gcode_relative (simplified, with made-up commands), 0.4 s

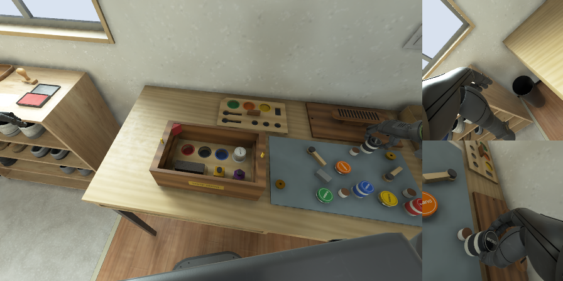R 410 -631 963, 8 -18 -98, 91 42 0, 33, tips 13 18 104, 20 64 105, 5 63 105, -8 35 47, -18 35 43. L 499 478 1091, 0 0 -100, -97 26 0, 81, tips 13 10 103, 18 -89 104, 3 -90 105, -11 -90 102, -24 -88 86. Base. Head -9 54. Camera 125 -12 1495, 58 -9 -81, -15 -99 0

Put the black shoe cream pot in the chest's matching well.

T1 G91 G1 X14.3 Y92.7 Z23.7 A0.2 B0.0 C8.2 S18.2
